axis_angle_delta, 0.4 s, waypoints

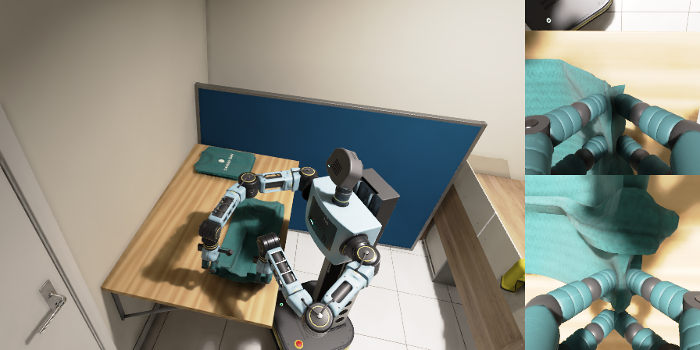R 567 -65 115, 0 0 -100, 52 86 0, 2, tips 19 -3 130, 19 16 131, -19 6 132, -19 -3 132. L 378 54 113, 0 0 -100, 52 85 1, 2, tips 19 8 131, 19 -11 131, -19 -10 131, -19 10 131. Base. Camera 732 730 1259, -32 -71 -62, -93 35 8

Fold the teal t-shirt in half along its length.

right position: -1.5 -2.4 4.0; rotation: -0.26 0.95 -0.16 0.3; gripper: 0.0; thumb: 0.0 2.7 -2.0; index: 0.0 -4.3 -3.1; middle: 0.0 -4.2 -3.7; ring: 0.0 4.2 -3.9
left position: -1.6 -2.5 4.0; rotation: -0.13 0.98 0.13 0.3; gripper: 0.0; thumb: 0.0 -3.0 -2.0; index: 0.0 4.3 -3.4; middle: 0.0 4.3 -3.5; ring: 0.0 -4.3 -3.5
base: 0.0 0.0 0.0
